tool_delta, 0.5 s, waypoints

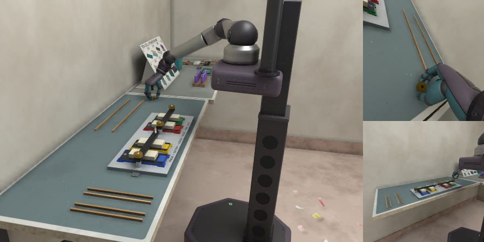R -149 558 1667, 0 100 0, -84 0 -55, 22, tips 15 26 124, 24 63 125, 6 62 125, -9 40 61, -21 40 55. Base. Camera 573, 0 39 92, 100 -1 0

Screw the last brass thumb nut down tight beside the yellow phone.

R502501483500500500485t501512497i499495499m500495498r500500497l499501497
